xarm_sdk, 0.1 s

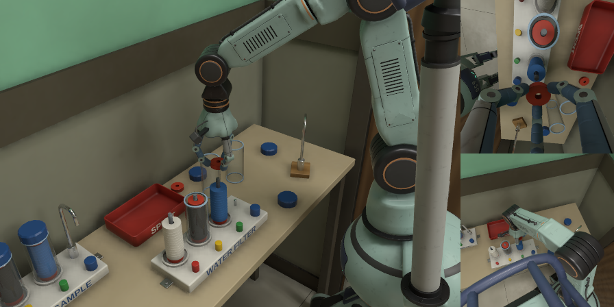R 380 44 1032, 0 -1 -100, 75 -66 1, 34, tips 0 -23 146, 23 13 146, -22 13 146. Base. Camera 66 868 1619, 27 -80 -54, -95 -31 -2
arm.set_servo_cartesian([380.5, 44.3, 1032.3, 179.3, 0.4, 48.7])
arm.set_gripper_position(201)
arm.move_thumb(0.0, -22.8, 146.2)
arm.move_index(22.5, 13.1, 146.4)
arm.move_middle(-22.4, 12.5, 146.2)
base.move(0.0, 0.0, 0.0)

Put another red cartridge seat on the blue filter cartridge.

arm.set_servo_cartesian([378.7, 55.0, 1015.3, 179.8, 0.2, 48.6])
arm.set_gripper_position(113)
arm.move_thumb(0.0, -17.4, 144.2)
arm.move_index(16.0, 8.7, 143.6)
arm.move_middle(-15.9, 9.2, 143.5)
